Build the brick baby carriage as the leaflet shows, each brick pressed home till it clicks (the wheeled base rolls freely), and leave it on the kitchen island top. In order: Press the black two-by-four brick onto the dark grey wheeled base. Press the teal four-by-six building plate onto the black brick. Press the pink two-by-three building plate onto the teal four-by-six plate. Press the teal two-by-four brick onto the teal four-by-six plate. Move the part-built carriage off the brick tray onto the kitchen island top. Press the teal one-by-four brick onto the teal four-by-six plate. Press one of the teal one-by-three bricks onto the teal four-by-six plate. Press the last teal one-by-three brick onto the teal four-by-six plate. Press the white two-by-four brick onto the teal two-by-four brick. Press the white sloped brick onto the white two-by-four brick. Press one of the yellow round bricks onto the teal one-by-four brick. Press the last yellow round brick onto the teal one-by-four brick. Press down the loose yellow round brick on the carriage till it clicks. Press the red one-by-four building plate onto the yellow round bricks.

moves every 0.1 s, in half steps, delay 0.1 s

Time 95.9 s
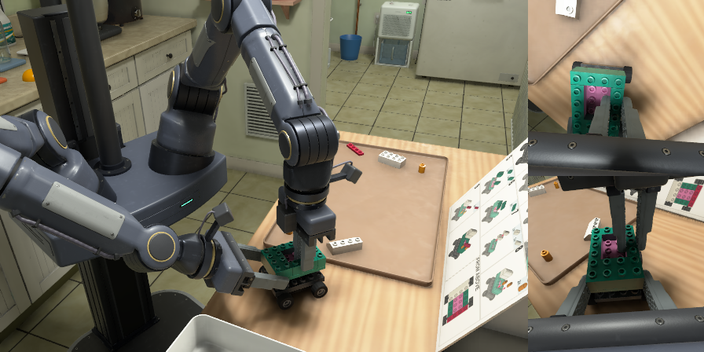C531 R504644406580549534539501408063e399564376 L516639405500600500540500408014e490545470

L501508504
L501504504
L499500502500500500512
hold
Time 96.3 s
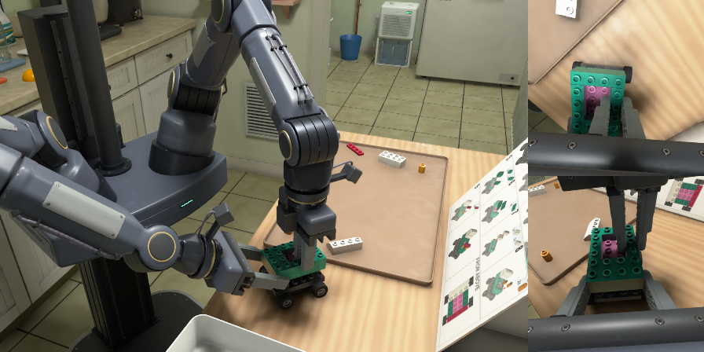C531 R505644407580549534539501408063e399564376 L516639405500600500540500408014e490545470

L499498502
hold
hold
hold
